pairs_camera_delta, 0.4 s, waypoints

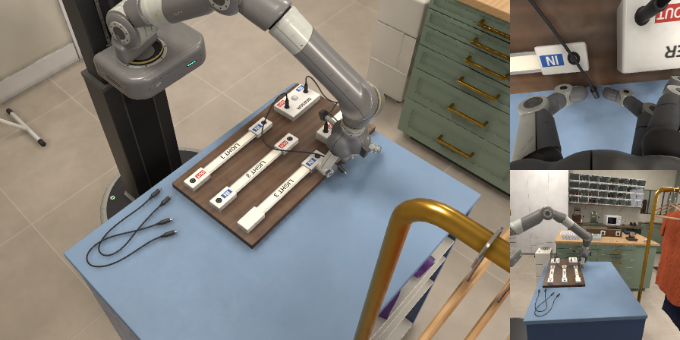R 232 -13 1429, -6 53 85, 77 -51 37, 23, tips 0 -24 157, 30 124 158, 0 23 160, -30 122 159. Base. Camera 1988, -3 -63 -77

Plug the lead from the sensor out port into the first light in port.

position x=+0 y=+1 z=+2 rotation rx=+0.0 ry=+0.0 rz=-0.1 grip=-8 thumb thumb_x=+0 thumb_y=+4 thumb_z=+1 index index_x=+0 index_y=+1 index_z=-1 middle middle_x=+0 middle_y=-5 middle_z=+0 ring ring_x=+0 ring_y=+3 ring_z=-2 | base forward=+0 left=+0 turn_left=+0.0
